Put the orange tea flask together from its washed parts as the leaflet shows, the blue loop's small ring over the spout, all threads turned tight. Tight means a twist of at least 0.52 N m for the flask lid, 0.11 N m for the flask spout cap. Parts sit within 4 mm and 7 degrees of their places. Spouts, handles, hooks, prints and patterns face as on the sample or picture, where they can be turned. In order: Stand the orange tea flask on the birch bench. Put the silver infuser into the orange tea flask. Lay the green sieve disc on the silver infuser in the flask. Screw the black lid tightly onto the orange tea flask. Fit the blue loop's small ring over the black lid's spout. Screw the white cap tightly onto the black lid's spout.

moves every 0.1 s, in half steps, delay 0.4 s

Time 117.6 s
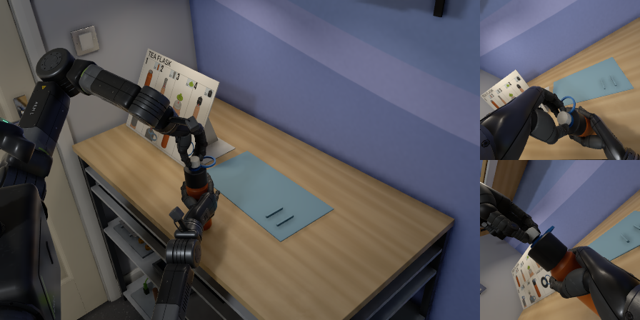C535 R452697505454498589588488546025t525539622i520600625m503559622r485565623l469611598e439719376 L458671498499600499435499424019t515471624i524437626m506439625r491460562l479461556e376623525

L499496498499584498500
L498498497500586500500
L499498496500586500500t502482495i498511497m500507498r500499499l500499499
L500496497500586500500t502485496i498510497m500506498
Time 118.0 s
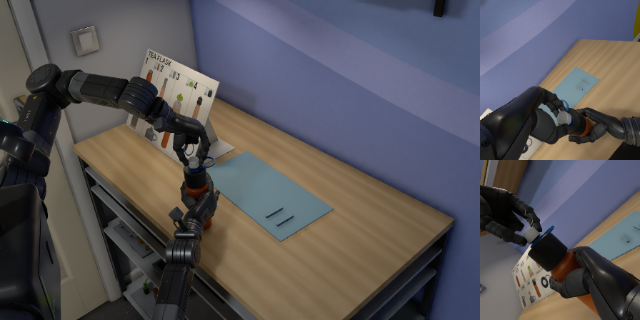C535 R452697505454497589588487545025t525539622i520600625m503559622r485565623l469611598e439719376 L458671497498600500404498473019t515472624i524436626m506439625r491460559l479461553e366633528

L499496498499586498500t502483495i498512496m500507497r500499499l500499499e520496500
L498498497500584500500t502481494i498513496m500508496r500499499
L498498497500584500500t502479493i498514496m500509496
L499498496500586500500t502482494i498512496m500508496r500498499
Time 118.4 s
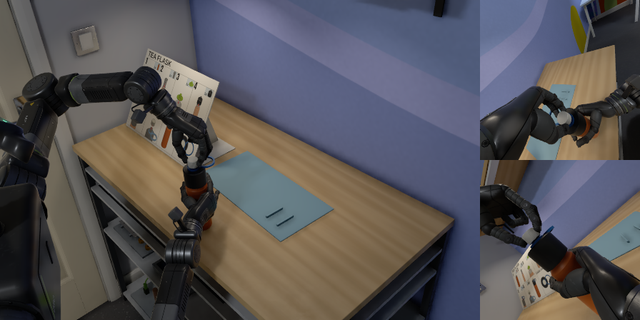C535 R452697505454498589588487545025t525539623i520600625m503559622r485565623l469611598e439719376 L458671497499600500405499530019t515471624i524436626m506439625r490459557l478459552e365637529

L499496496498584501500t502485496i499511497m500506498
L499496496500568500500e551484491
L498496497500546500500
L496496498500524500500m500506497
